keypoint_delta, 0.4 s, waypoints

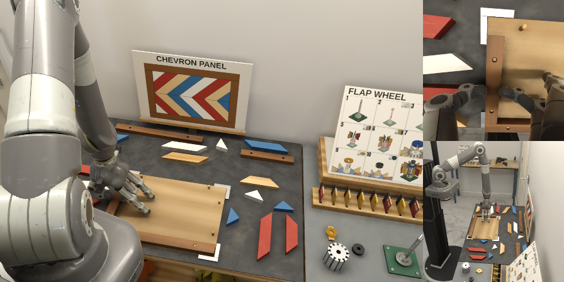R -284 916 690, 2 100 0, 98 -2 -18, 22, tips 0 -25 158, 30 106 170, 0 20 160, -30 111 168. Base. Camera 1794, 2 69 73, 100 -3 0

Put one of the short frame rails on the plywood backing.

R500499500495501501504501499t500498500i500500500m500502500r500501500 B500500500
